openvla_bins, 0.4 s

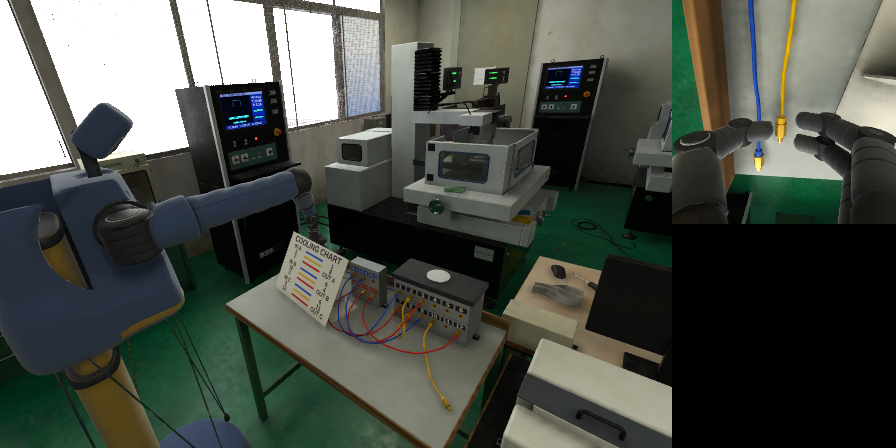R -108 205 1800, 7 92 40, -65 34 -68, 25, tips 0 -24 158, 15 23 160, -15 23 160. Base. Camera 1787, -7 -91 -40

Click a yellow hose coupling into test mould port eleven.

128 145 136 128 128 128 41 128 128 128 128 128 128 128 128 128 128 128 128
